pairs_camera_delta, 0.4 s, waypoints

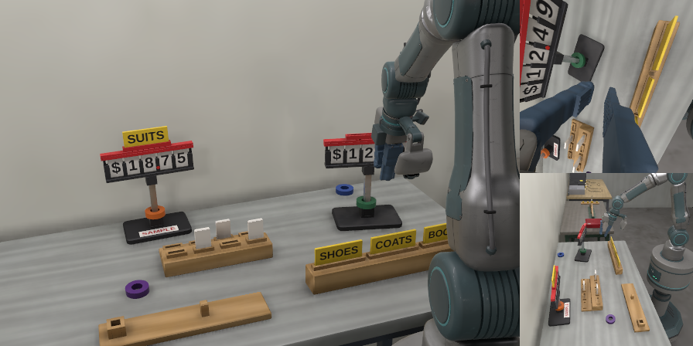R 287 0 1306, 1 75 66, 20 65 -73, 22. Base. Camera 747, -4 -91 -40

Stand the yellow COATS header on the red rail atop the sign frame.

position x=+10 y=+107 z=-51 rotation rx=-17.8 ry=-3.3 rz=-3.9 | base forward=+0 left=+0 turn_left=+0.0
